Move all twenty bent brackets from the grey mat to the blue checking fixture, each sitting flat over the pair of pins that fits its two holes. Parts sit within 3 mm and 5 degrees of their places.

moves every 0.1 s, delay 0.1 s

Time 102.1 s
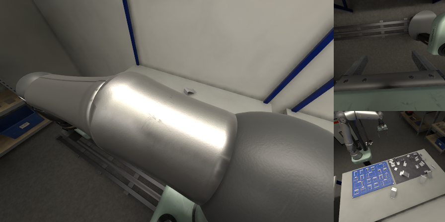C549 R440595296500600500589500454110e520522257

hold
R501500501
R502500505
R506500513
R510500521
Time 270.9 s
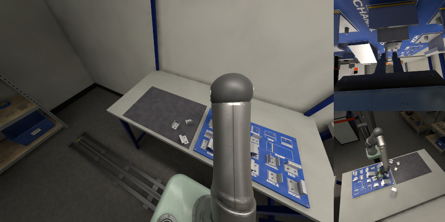C549 R616651338571560463547500588015e543547310

R500506500
R500503500
hold
hold
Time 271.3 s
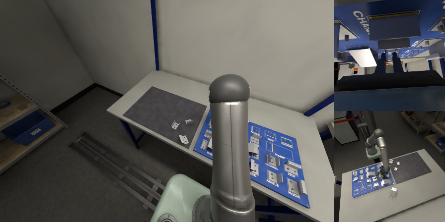C549 R616653338571560463547500588015e543548311

R500500500500500500512
hold
hold
hold
R496495502
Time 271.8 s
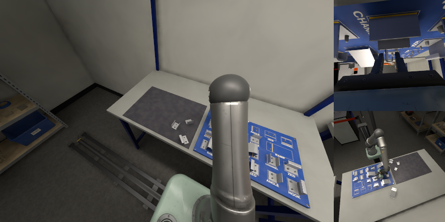C549 R616653338571560463547500588027e543548310

R489487505
R477480510500498503500
R463476515499496510500
R453478518499493516500
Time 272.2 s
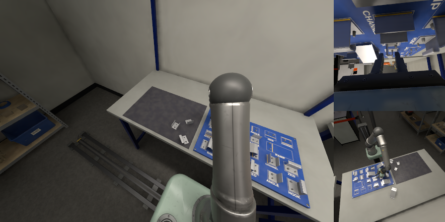C549 R609646341569563464545502589027e542542304

R446485519499489521500
R441492519500487524493
R439497518501485526500e504485480
R446501516503483527500
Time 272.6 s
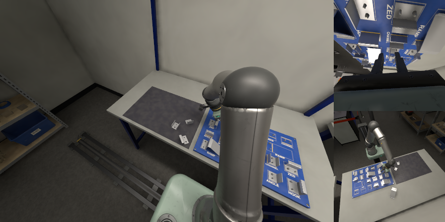C549 R584640349550582474526514596020e543534294

R459503513504482527500
R462503512505481525500
R450504515507482523500
R444505516507484520500
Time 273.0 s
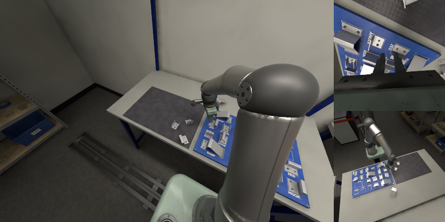C549 R563641355520597490492512599020e549530288

R449506514507487515500
R461509511505492510500
R476512506503496506500
R489511503501498503500
